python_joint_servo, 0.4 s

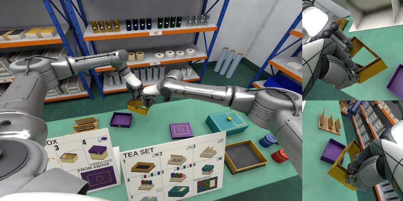R joints 78 18 -81 87 83 -40 -10, 589 204 169, 3 7 -100, -1 100 7, 0, tips 17 42 134, 25 55 135, 7 55 135, -11 46 60. L joints 60 63 -63 87 119 -71 -76, 621 300 172, 0 0 -100, 23 97 0, 0, tips 17 -43 134, 26 -56 136, 6 -56 136, -11 -46 60. Torso joints 810. Base. Head 19 46. Camera 134 29 709, 66 23 -72, 33 -95 0
right.servo_j([1.355, 0.312, -1.413, 1.512, 1.456, -0.699, -0.171])
right.gripper.move(0.000)
right.move_thumb(0.017, 0.042, 0.134)
right.move_index(0.025, 0.055, 0.135)
right.move_middle(0.007, 0.055, 0.135)
right.move_ring(-0.011, 0.046, 0.060)
left.servo_j([1.048, 1.104, -1.099, 1.527, 2.084, -1.242, -1.326])
left.gripper.move(0.000)
left.move_thumb(0.017, -0.043, 0.134)
left.move_index(0.026, -0.056, 0.136)
left.move_middle(0.006, -0.056, 0.136)
left.move_ring(-0.011, -0.046, 0.060)
torso.move(0.810)
base.move(0.000, 0.000, 0.000)
head.move(0.331, 0.799)

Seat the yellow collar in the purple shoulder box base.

right.servo_j([1.355, 0.313, -1.413, 1.514, 1.455, -0.698, -0.169])
right.move_thumb(0.013, 0.061, 0.126)
right.move_index(0.023, 0.046, 0.132)
right.move_middle(0.006, 0.049, 0.132)
right.move_ring(-0.011, 0.046, 0.061)
left.servo_j([1.048, 1.105, -1.099, 1.530, 2.083, -1.240, -1.324])
left.move_thumb(0.016, -0.063, 0.126)
left.move_index(0.024, -0.047, 0.132)
left.move_middle(0.006, -0.047, 0.131)
base.move(0.020, -0.029, 0.202)
head.move(0.330, 0.799)
